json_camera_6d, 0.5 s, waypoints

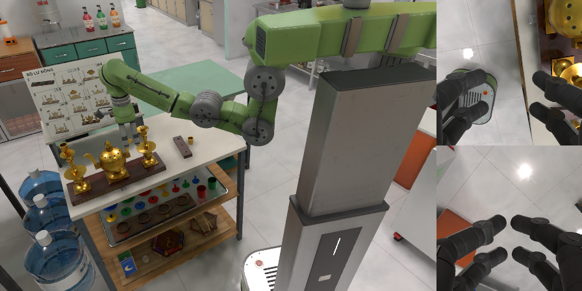R 731 -194 1362, 8 62 78, -97 -12 20, 3, tips 19 -10 146, 18 10 146, -18 10 147, -18 -10 147. L -318 -24 1054, 2 80 60, -36 -56 75, 44, tips 18 30 147, 18 -30 146, -18 -29 147, -18 30 146. Base. Camera 901, -3 -79 -61
{"right": {"position": [0.731, -0.194, 1.362], "rotation": [-0.220, 0.773, -0.595, -0.972, -0.123, 0.200], "gripper": 0.003, "thumb": [0.019, -0.010, 0.146], "index": [0.018, 0.010, 0.146], "middle": [-0.018, 0.010, 0.147], "ring": [-0.018, -0.010, 0.147]}, "left": {"position": [-0.318, -0.024, 1.054], "rotation": [-0.935, 0.229, -0.272, -0.355, -0.560, 0.749], "gripper": 0.044, "thumb": [0.018, 0.030, 0.147], "index": [0.018, -0.030, 0.146], "middle": [-0.018, -0.029, 0.147], "ring": [-0.018, 0.030, 0.146]}, "base": [0.000, 0.000, 0.000]}

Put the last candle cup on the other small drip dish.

{"right": {"position": [0.731, -0.194, 1.363], "rotation": [-0.220, 0.773, -0.596, -0.972, -0.123, 0.199], "gripper": 0.004, "thumb": [0.019, -0.010, 0.147], "index": [0.018, 0.010, 0.146], "middle": [-0.018, 0.010, 0.146], "ring": [-0.018, -0.010, 0.147]}, "left": {"position": [-0.233, -0.079, 1.217], "rotation": [-0.845, 0.339, -0.413, -0.534, -0.499, 0.682], "gripper": 0.044, "thumb": [0.018, 0.030, 0.147], "index": [0.018, -0.030, 0.146], "middle": [-0.018, -0.029, 0.147], "ring": [-0.018, 0.030, 0.146]}, "base": [0.000, 0.000, 0.000]}
